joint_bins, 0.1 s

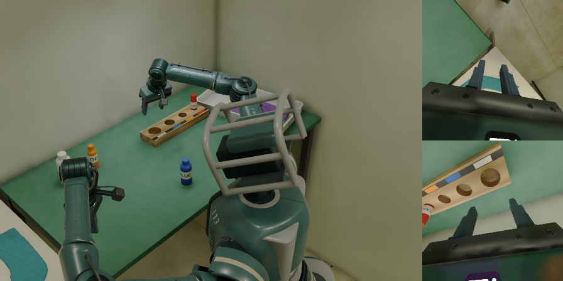R joints 125 62 -118 71 90 -83 43, 542 -528 133, 28 -21 -94, 60 80 0, 63. L joints 125 39 -97 99 -61 100 -110, 417 162 200, 0 -1 -100, -15 99 -1, 30. Torso joints 246. Base. Camera -104 835 1073, 24 -77 -59, -96 -29 -1

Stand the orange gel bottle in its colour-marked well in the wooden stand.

127 119 125 129 132 132 130 146 128 128 128 129 128 127 128 69 129 128 128 128
